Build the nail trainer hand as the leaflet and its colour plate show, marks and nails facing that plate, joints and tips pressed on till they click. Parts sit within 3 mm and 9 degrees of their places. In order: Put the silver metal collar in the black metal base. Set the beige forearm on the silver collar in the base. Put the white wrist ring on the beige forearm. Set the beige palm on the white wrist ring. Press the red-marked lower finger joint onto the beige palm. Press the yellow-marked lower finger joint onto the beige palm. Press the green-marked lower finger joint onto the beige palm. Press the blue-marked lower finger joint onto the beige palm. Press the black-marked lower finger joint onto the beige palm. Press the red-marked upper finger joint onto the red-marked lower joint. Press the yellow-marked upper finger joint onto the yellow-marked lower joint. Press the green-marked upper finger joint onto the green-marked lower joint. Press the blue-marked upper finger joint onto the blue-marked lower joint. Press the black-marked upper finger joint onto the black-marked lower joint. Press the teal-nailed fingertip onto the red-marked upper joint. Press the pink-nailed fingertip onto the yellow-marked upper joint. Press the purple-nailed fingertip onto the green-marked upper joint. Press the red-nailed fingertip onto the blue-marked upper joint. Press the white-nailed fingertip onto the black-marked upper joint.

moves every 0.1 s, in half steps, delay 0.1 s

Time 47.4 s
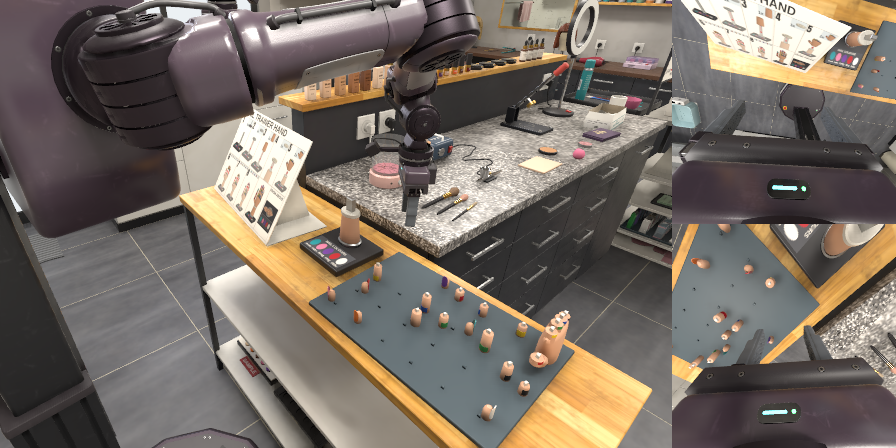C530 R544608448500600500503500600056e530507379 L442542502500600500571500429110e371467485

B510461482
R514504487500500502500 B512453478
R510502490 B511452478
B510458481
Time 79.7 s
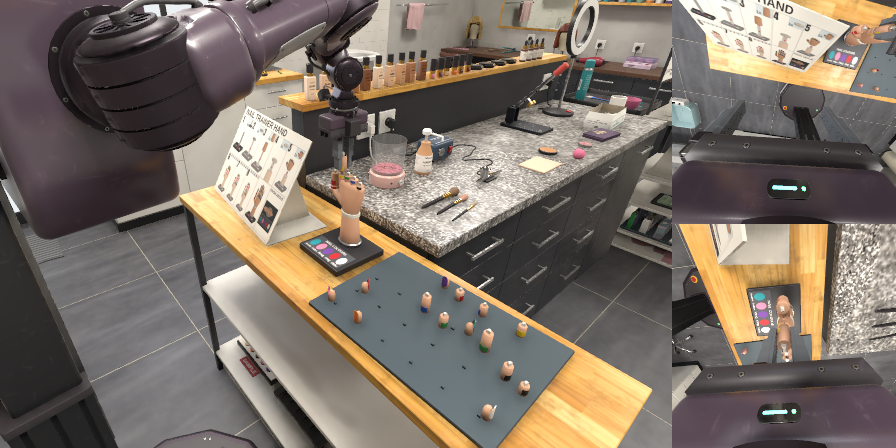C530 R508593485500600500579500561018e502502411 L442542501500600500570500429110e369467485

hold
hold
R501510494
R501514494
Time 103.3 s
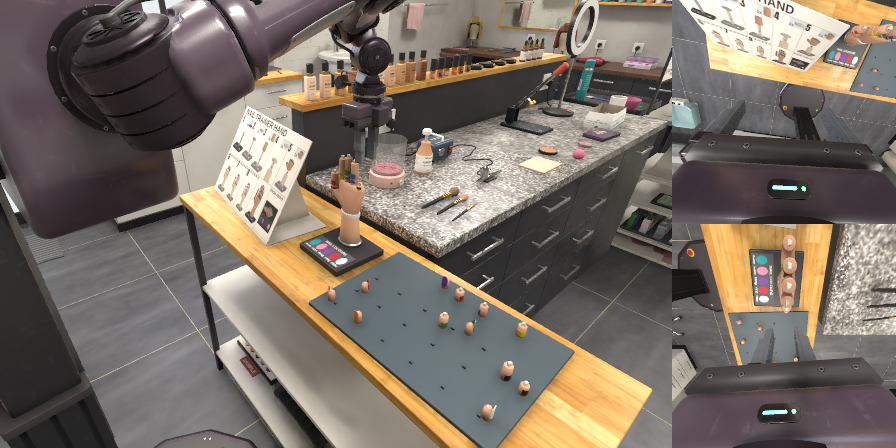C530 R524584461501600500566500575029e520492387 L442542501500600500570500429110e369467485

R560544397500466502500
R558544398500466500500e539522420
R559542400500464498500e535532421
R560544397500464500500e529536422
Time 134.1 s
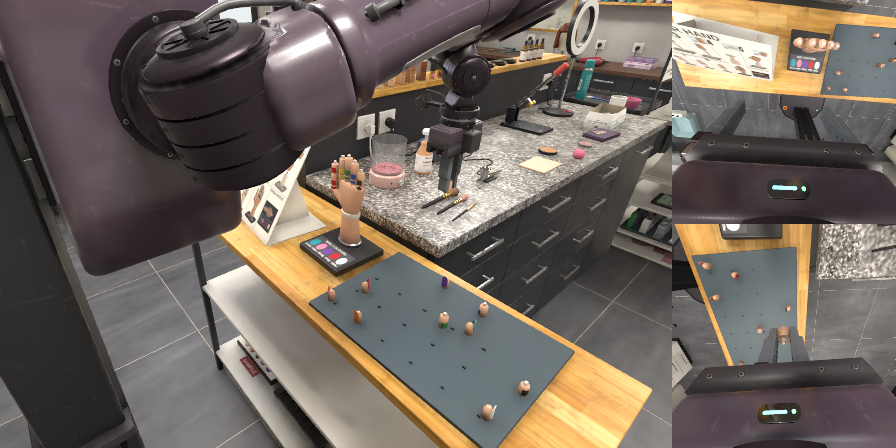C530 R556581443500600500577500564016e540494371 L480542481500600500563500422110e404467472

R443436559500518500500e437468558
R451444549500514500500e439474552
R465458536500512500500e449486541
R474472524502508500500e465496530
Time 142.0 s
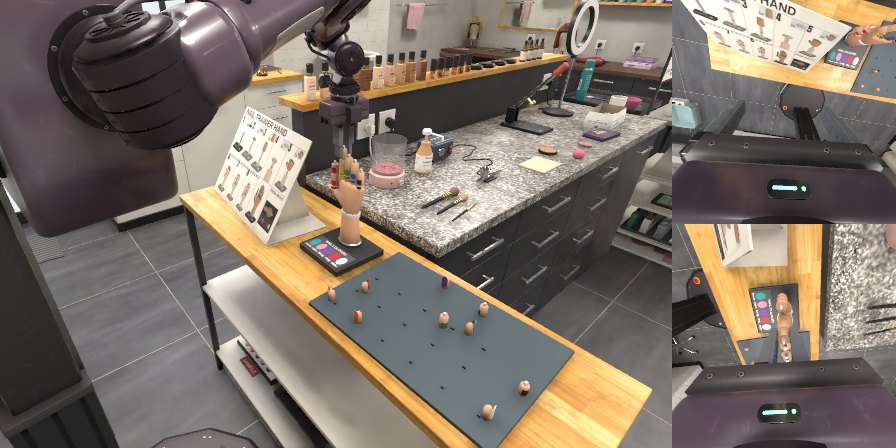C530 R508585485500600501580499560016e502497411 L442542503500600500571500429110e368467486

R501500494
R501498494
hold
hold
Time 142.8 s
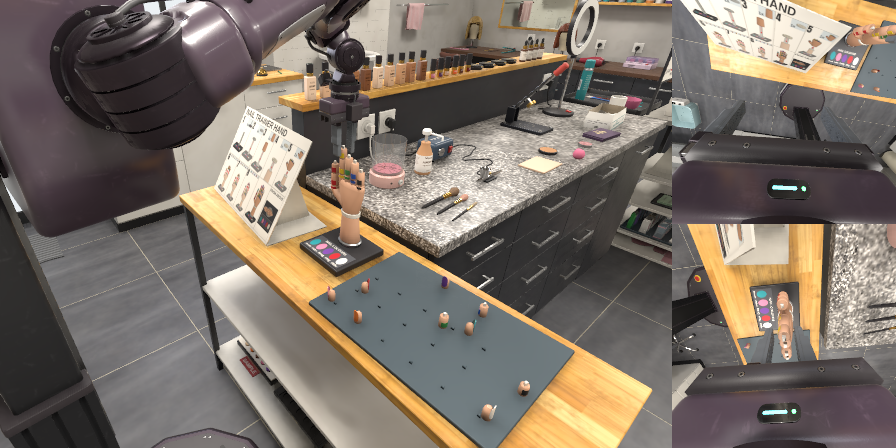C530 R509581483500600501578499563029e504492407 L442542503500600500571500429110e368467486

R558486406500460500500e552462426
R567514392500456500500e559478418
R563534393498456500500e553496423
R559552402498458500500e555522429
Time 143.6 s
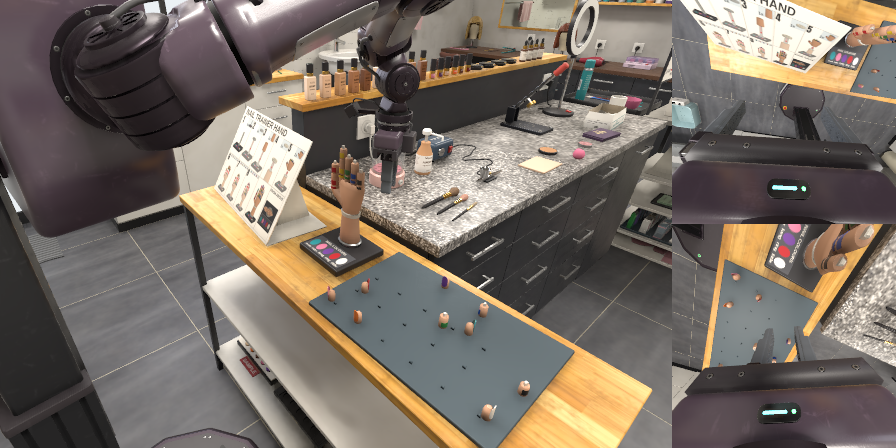C530 R534594443500600500528500596029e528497372 L442542503500600500571500429110e368467486

R554568407500460500500e529556433
R555568409500460500500e523558432
R555568409500460500500e515552436
R553566413500462498500e509548443
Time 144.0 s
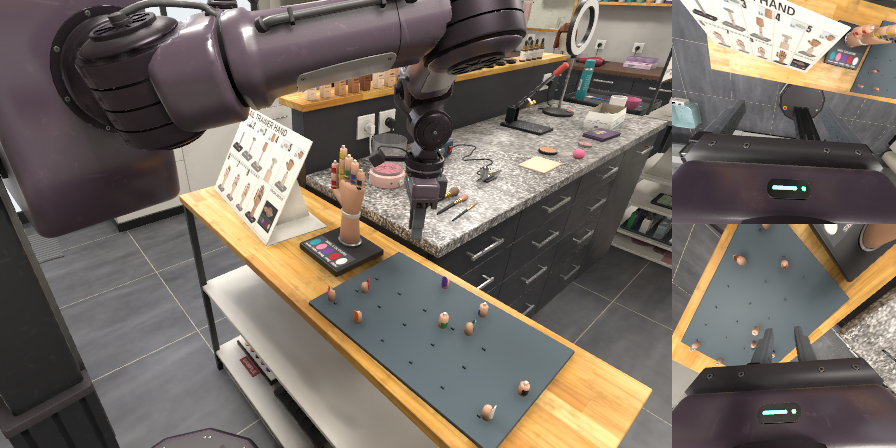C530 R546609423499600500498500600029e533508355 L442542502500600500571500429110e368467486

R550566418500464498500e504540452
R539564433500470500500e502538471
R527560453500478500500e503536485
R513550475500488498500
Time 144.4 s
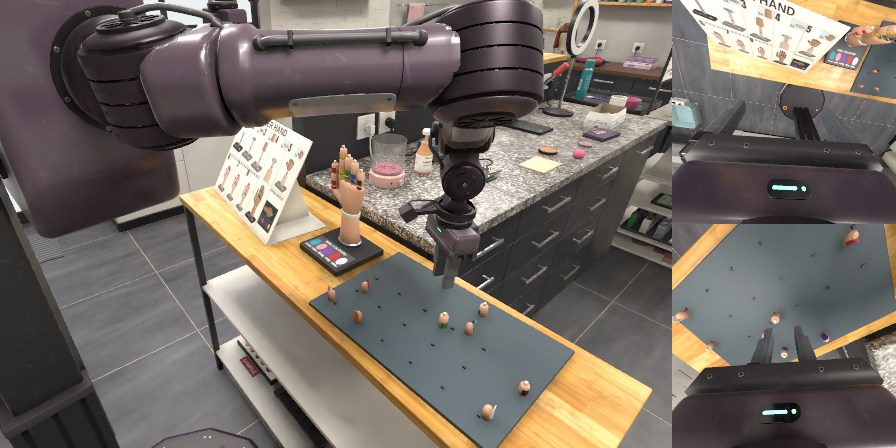C530 R557624407499600500473500596029e534517347 L442542502500600500571500429110e368467486

R504536491
R498516500
R496504499
hold
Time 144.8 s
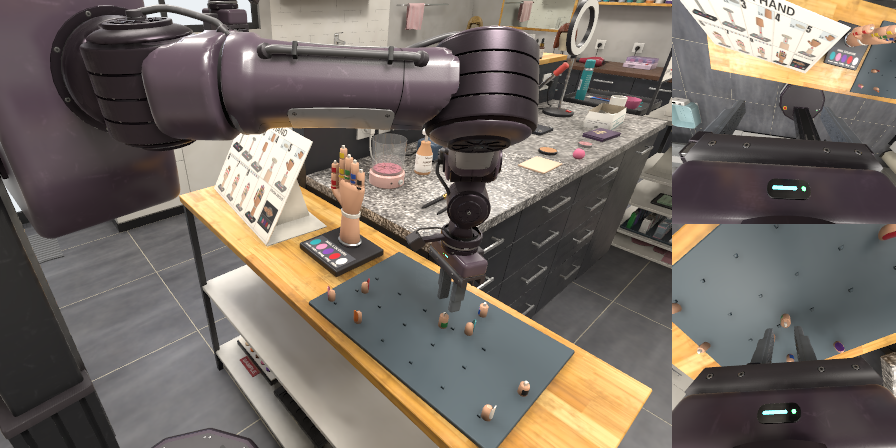C530 R558631405500600500470500595029e534519348 L442542502500600500571500429110e368467486

hold
hold
hold
R498498502
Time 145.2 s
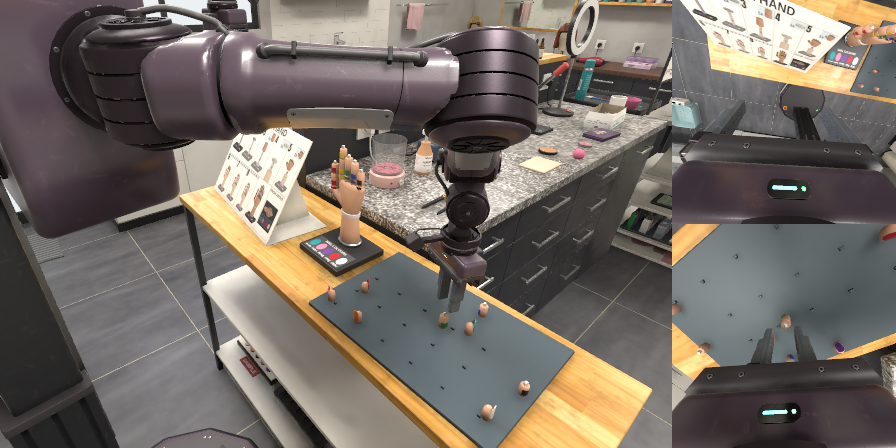C530 R558631405500600500470500595029e534519348 L442542502500600500571500429110e368467486

R499496504
hold
hold
hold
R496520499
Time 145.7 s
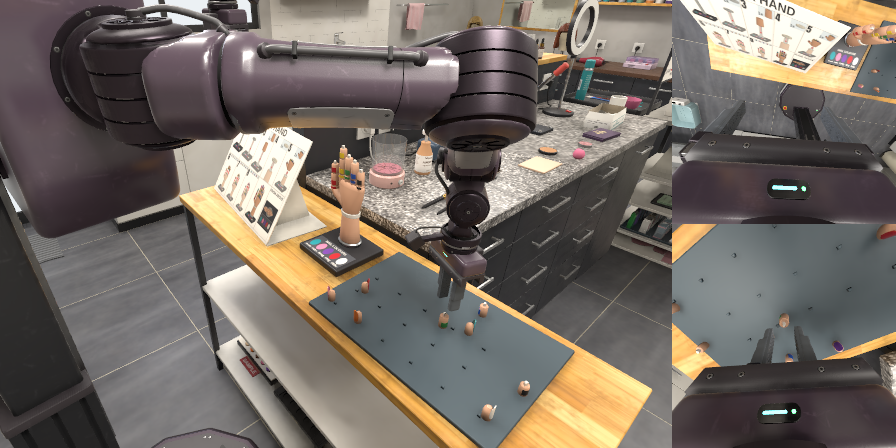C530 R558631405500600500470500595029e534519348 L442542502500600500571500429110e368467486

R496542499
R496550499
R498546500
R498536498
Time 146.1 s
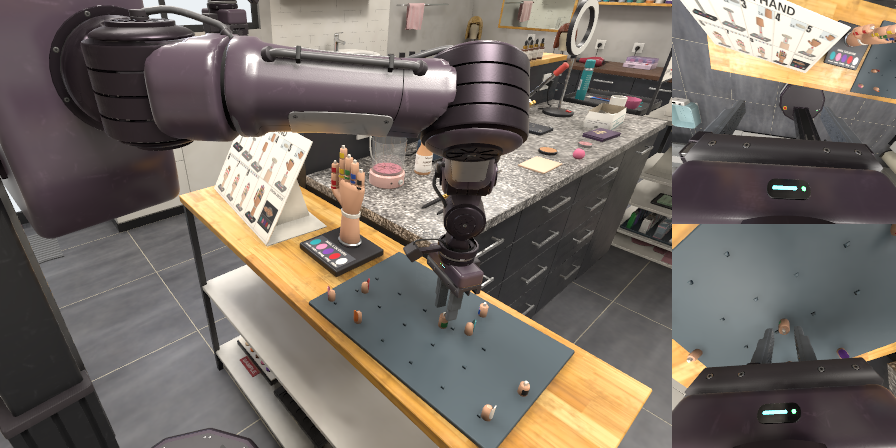C530 R558640406500600500470500595029e534525352 L442542502500600500571500429110e368467486

R498522498
R496510499502498500500
hold
R498498498500500500500
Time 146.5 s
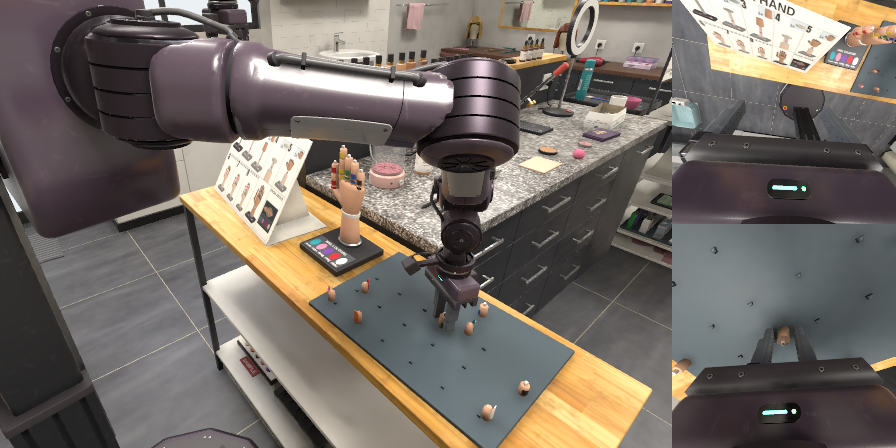C530 R558644405500600500469500595029e534526353 L442542502500600500571500429110e368467486

hold
R498498500500500500471
hold
hold
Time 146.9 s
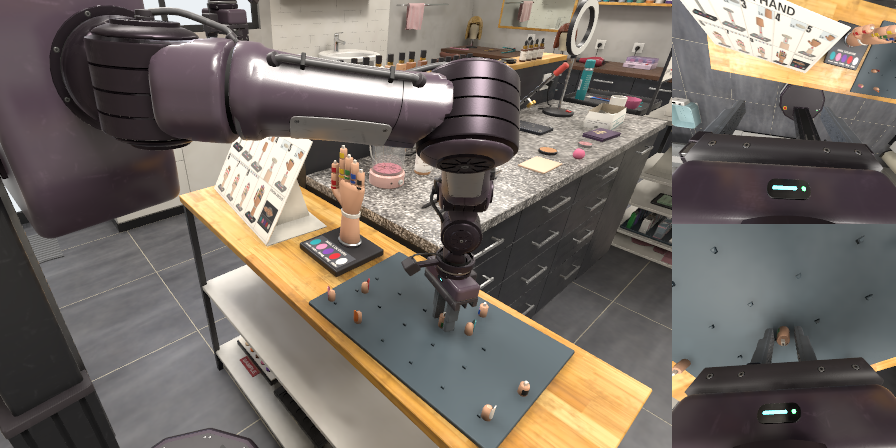C530 R558644406500600500469500595029e534526353 L442542502500600500571500429110e368467486

hold
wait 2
R500498498
hold
hold
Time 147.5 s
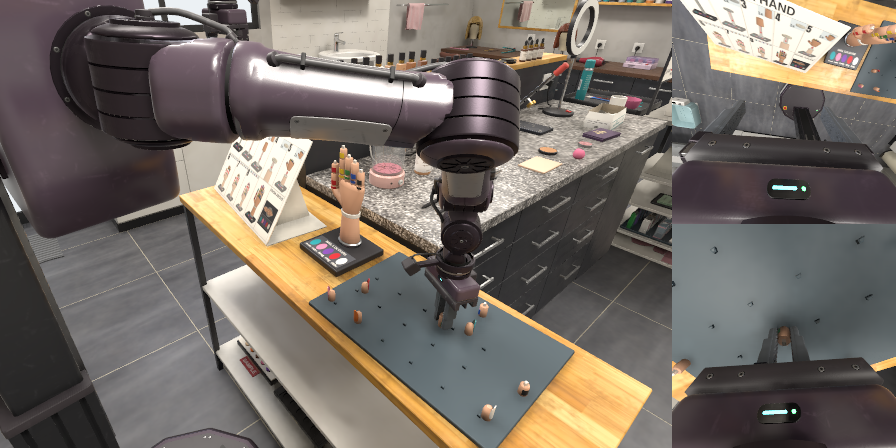C530 R558644406500600500469500595017e534526353 L442542502500600500571500429110e368467486

hold
R498492498
R498462498
R496426503
R493398508500504500500e502450479
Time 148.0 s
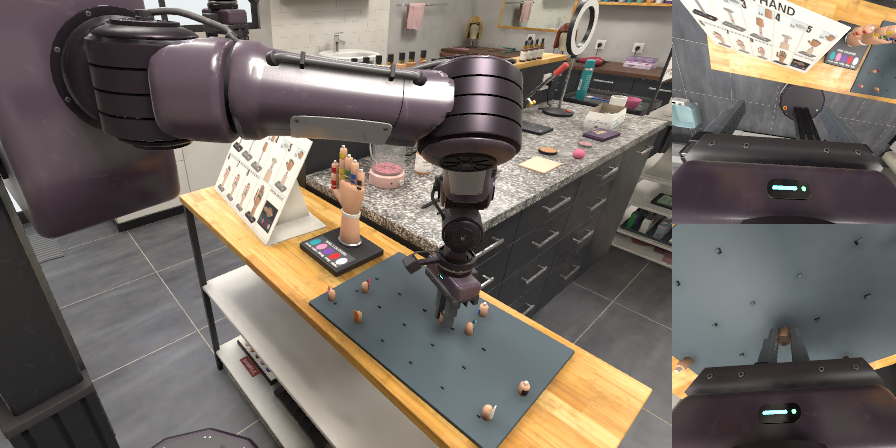C530 R558639406500600501469500595017e534522349 L442542502500600500571500429110e368467486

R485384517498510500500
R470390543498522500500
R453408569498534500500
R443426588498540500500
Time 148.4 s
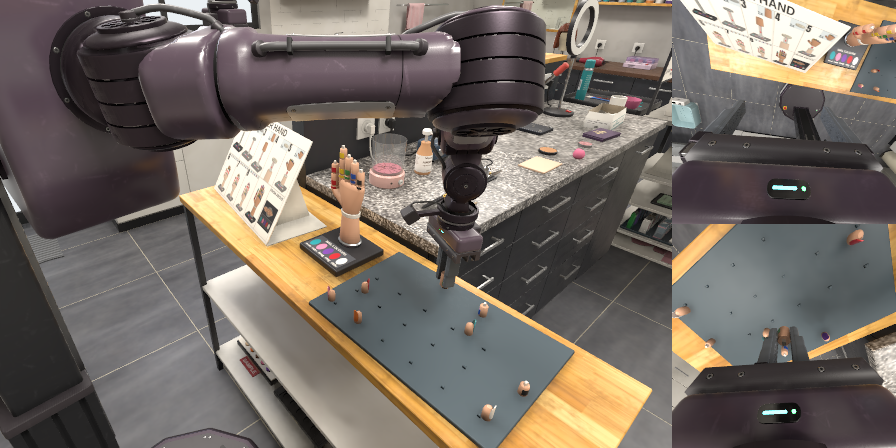C530 R554615412500600501481500598017e534513349 L442542502500600500571500429110e368467486

R438434597500544500500e497478574
R437438597500546502500e490466588
R436438595500546502500e482460592
R436438595500546500500e475460593
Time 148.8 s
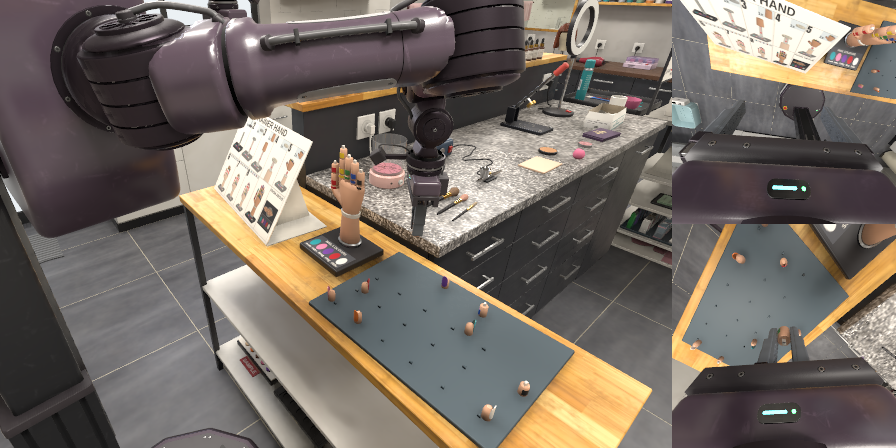C530 R541601434500600500515500599017e532506366 L442542503500600500571500429110e368467486

R436436595500546500500e463450596
R438438595500546500500e453448596
R438438595500546500500e446458593
R438438593500544500500e437464591
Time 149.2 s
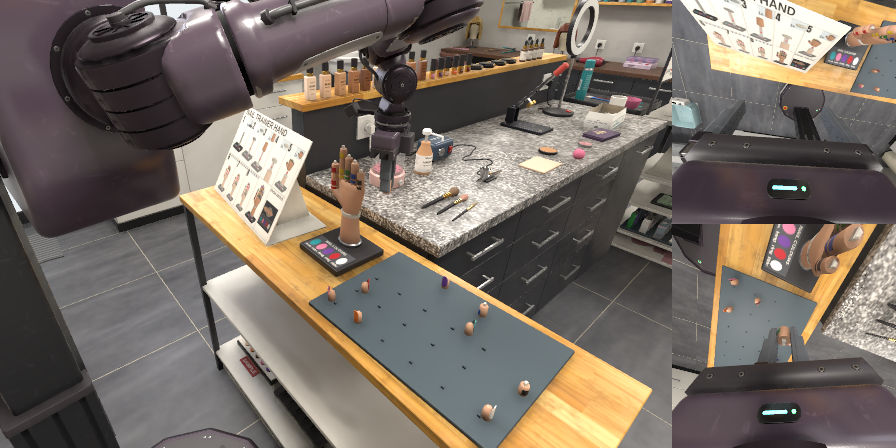C530 R527587455500600500548500588017e522495386 L442542502500600500571500429110e368467486

R441440590502542500500e428462585
R449448578502538500500e432476574
R458456562500532500500e438490564
R470468543500524500500e449494548
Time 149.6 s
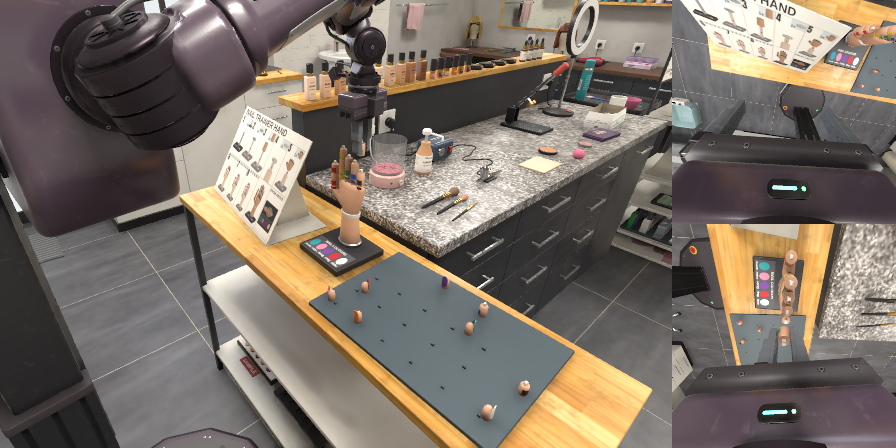C530 R515575474500600500572500569017e508489402 L442542503500600500571500429110e368467486

R481478528502516500500e462496532
R490488512
hold
hold
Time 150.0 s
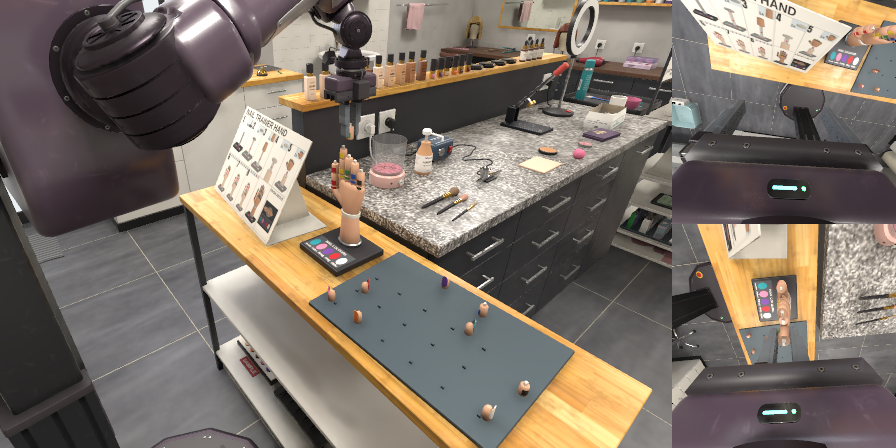C530 R511571481500600500579500562017e503488405 L442542503500600500571500429110e368467486

hold
R499500496500502500500
R499500496
R499508494500500500500
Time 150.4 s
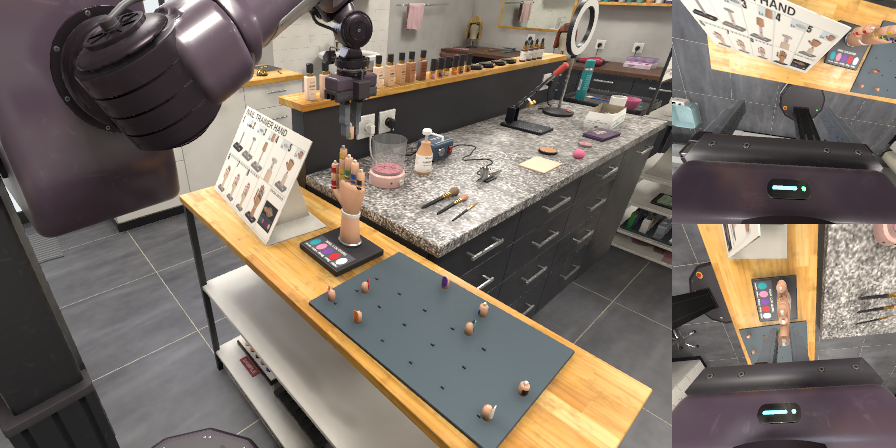C530 R511572481500600500579500561017e503488406 L442542503500600500571500429110e368467486

R501522494500498500500
R503532493
R503532493500498500500
R499526494
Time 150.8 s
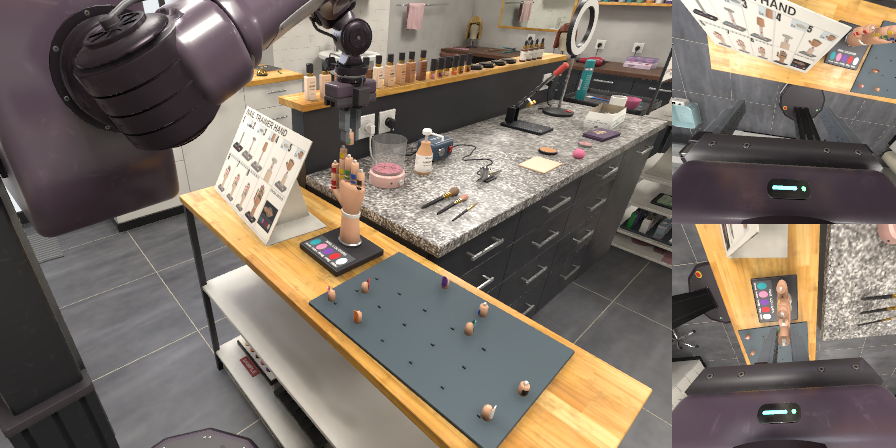C530 R512577480500600500579500562017e505491406 L442542503500600500571500429110e368467486

R499520496
R499516496
R499514496
R499510496
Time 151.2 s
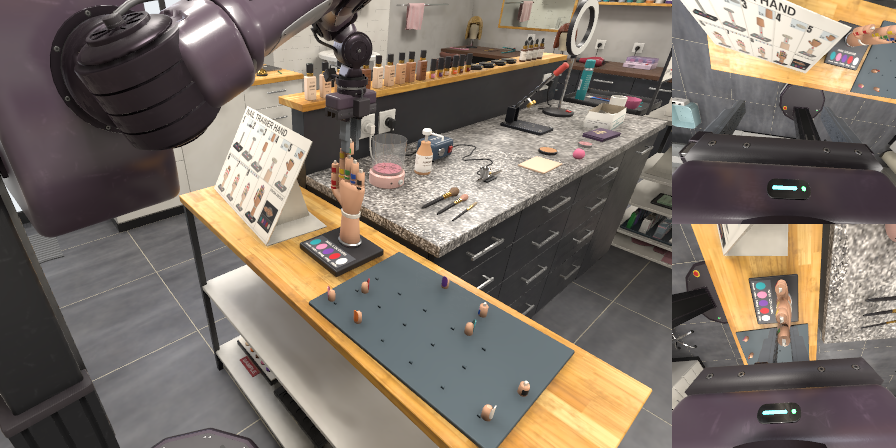C530 R512581480500600500578500562017e506493406 L442542503500600500571500429110e368467486

hold
hold
hold
R499510496
R499514494
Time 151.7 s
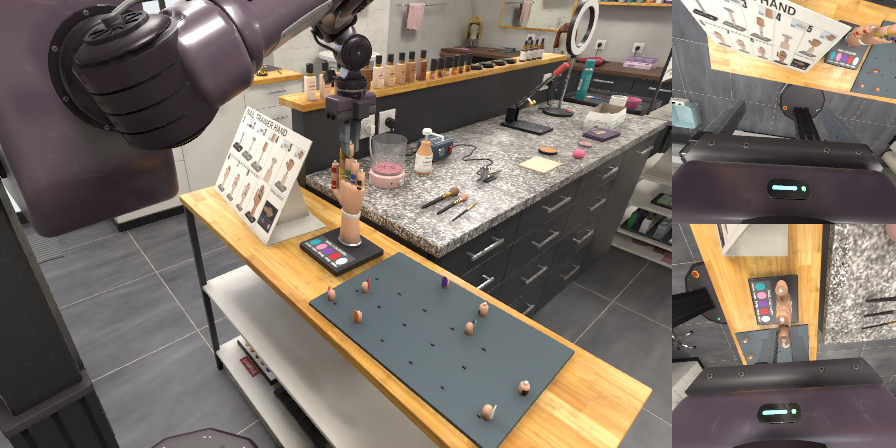C530 R512582480500600500578500562017e506494407 L442542503500600500571500429110e368467486

R499518494
R501520494
R501520494
hold
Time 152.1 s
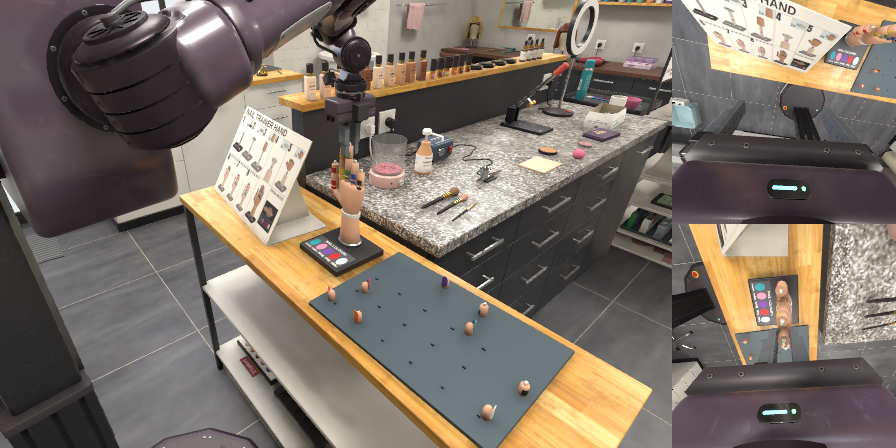C530 R512583480500600501578499562017e506495407 L442542502500600500571500429110e368467486

hold
R501506494498500500512
R501500494
R501500496500500500500
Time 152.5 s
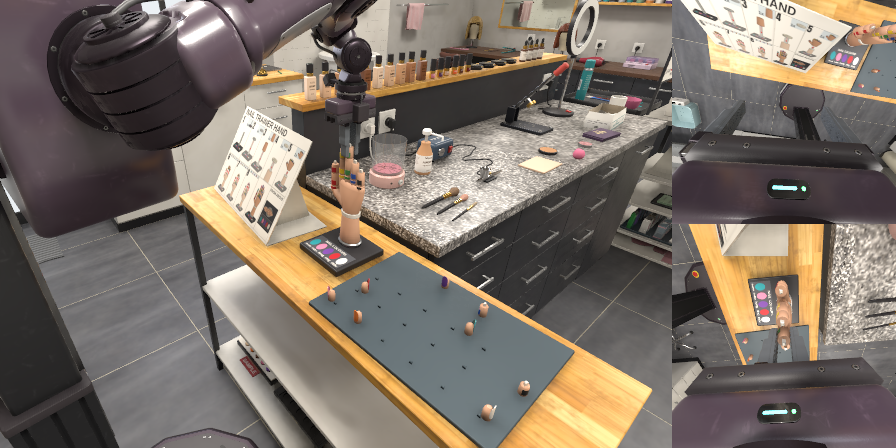C530 R512583480500600500578500562017e506495407 L442543503500600500571500429110e368467486

hold
hold
R498492492
R505464487500504500500
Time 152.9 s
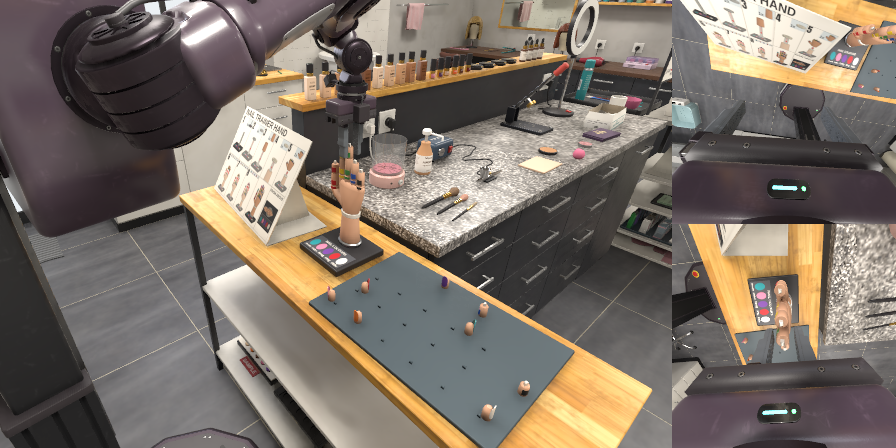C530 R512583480500600500578500562029e506494406 L442542503500600500570500429110e368467486

R520442477500512500500
R551454449500526500500
R577484420500540500500e552488434
R591514407500546500500e557504431
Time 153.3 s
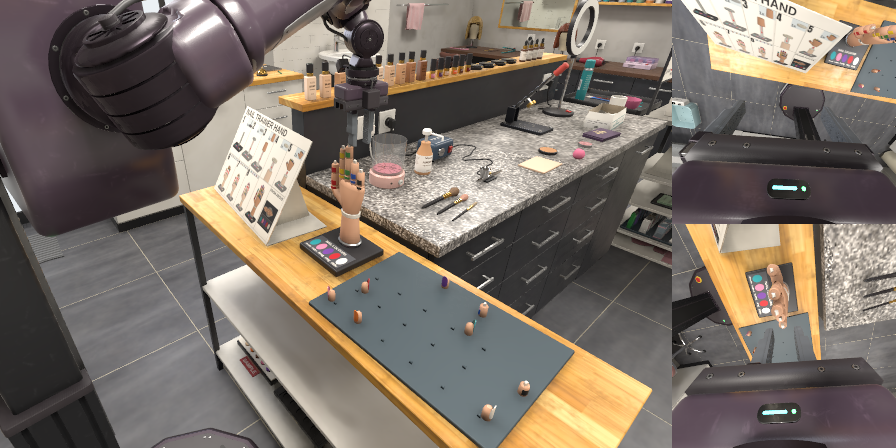C530 R522575470501600500589499546029e513489396 L441542503500600500571500429110e368467486

R589538410500546502500e554522436
R582556415500542502500
R576564423500540500500
R574570425500540498500
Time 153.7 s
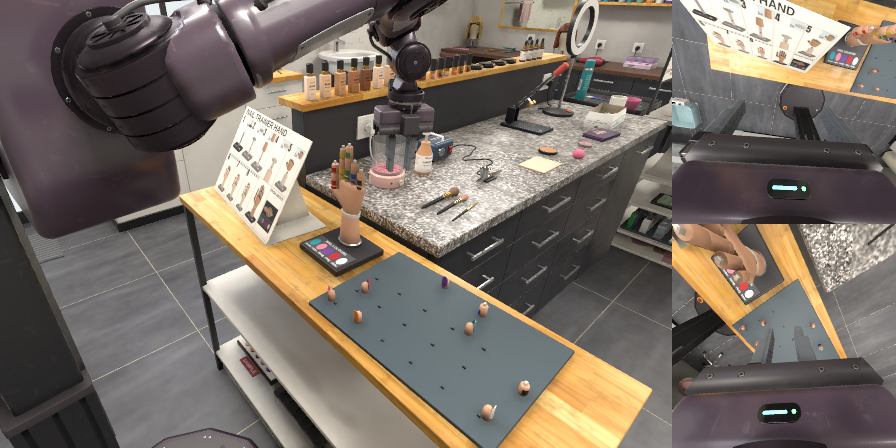C530 R541586452499600501599500514029e525496381 L442542502500600500571500429110e368467486

R574572423498540498500
R575570421500540500500e523540464
R578570422500540500500
R576570423500540500500
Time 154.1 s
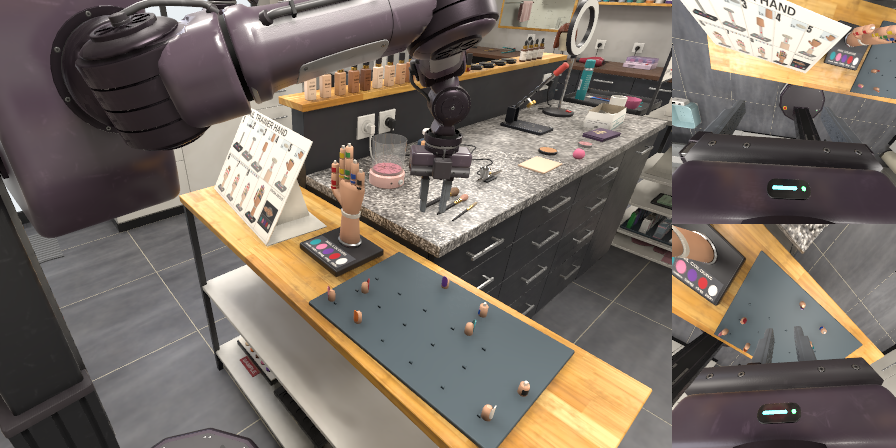C530 R558602435499600500599500483029e530505371 L442542502500600500571500429110e368467486

R574570423500540498500e516562470
R574570425502538498500e511558475
R571570428500536500500
R556566443500530500500
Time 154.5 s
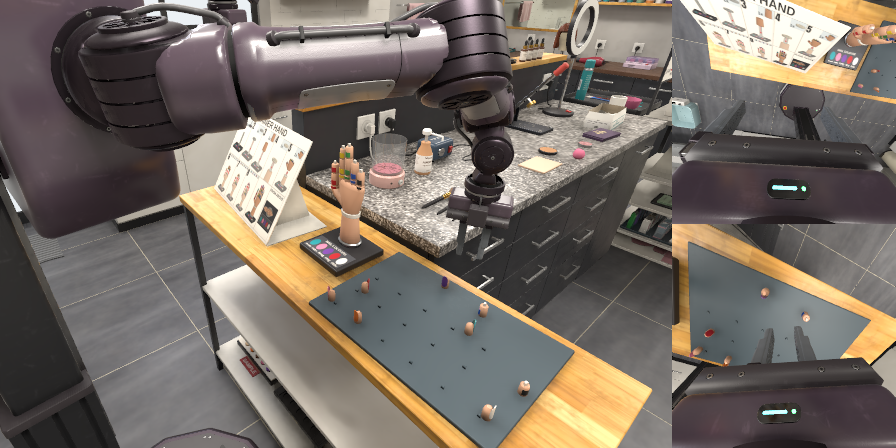C530 R575618419499600500589501455029e533516365 L442542502500600500571500429110e368468486

R538562459500522498500
R518550478500512498500
R505536493
R498518498
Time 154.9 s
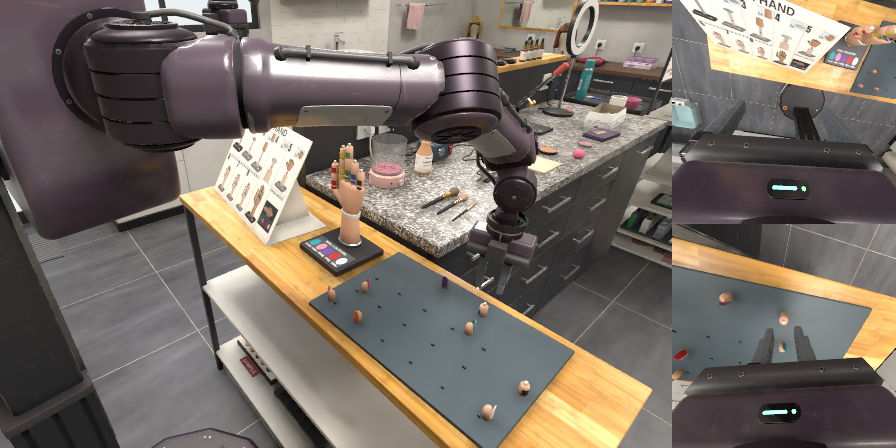C530 R581630413499600500584500446029e533524367 L442542502500600500571500429110e368467486

hold
R498498498
hold
R498502498
R496520499500502500500
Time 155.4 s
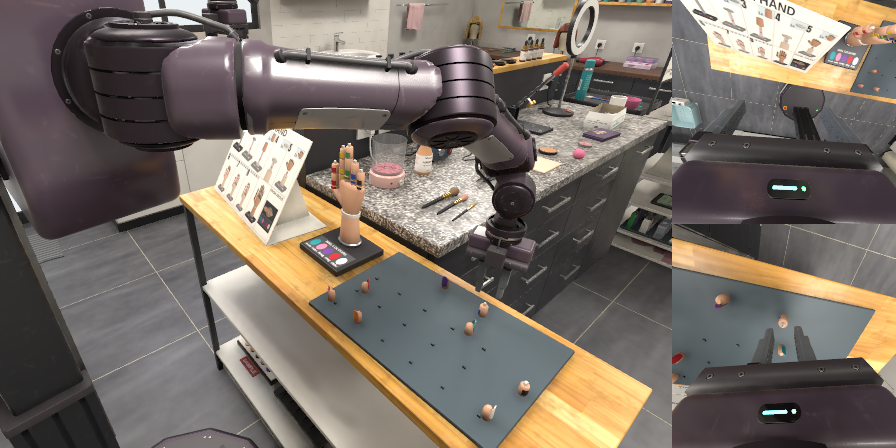C530 R581631413500600500584500446029e532525367 L442542502500600500571500429110e368467486

R496538499
R496546499
R496544501
R496534499
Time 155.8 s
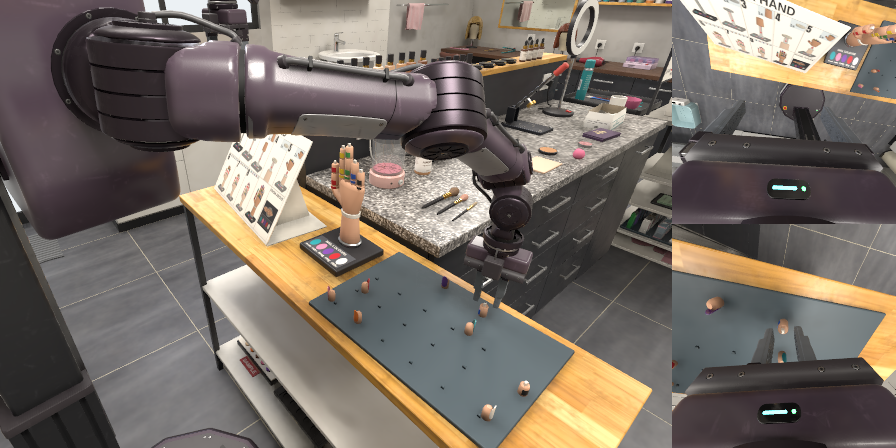C530 R581640413500600500584500445029e531532371 L442542502500600500571500429110e368467486

R496524499
R497510496
hold
R498498498
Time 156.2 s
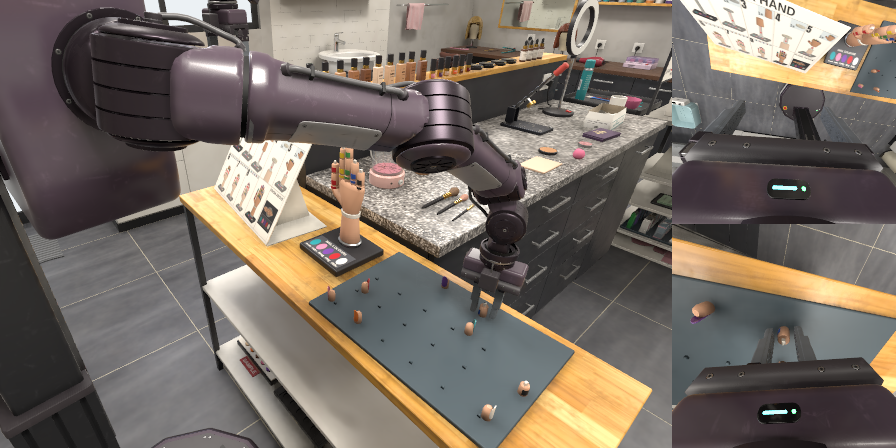C530 R581644413500600500584500445029e530535373 L442542502500600500571500429110e368467486

hold
hold
hold
hold
R495496497
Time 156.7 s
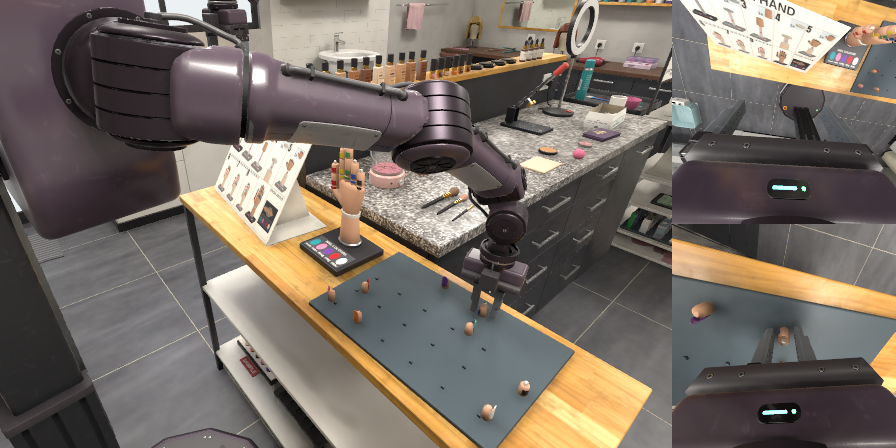C530 R581644413500600500584500445029e530535373 L442542502500600500571500429110e368467486

R495496495
hold
hold
hold
R496498499502500500471
